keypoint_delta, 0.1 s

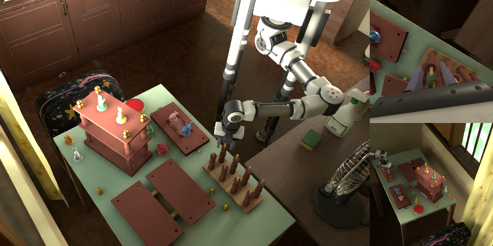R 227 1141 777, 0 100 0, 98 0 -17, 42. Base. Camera 1276, 4 79 61, 100 -5 0

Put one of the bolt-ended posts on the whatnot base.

R500523500500500500500499500
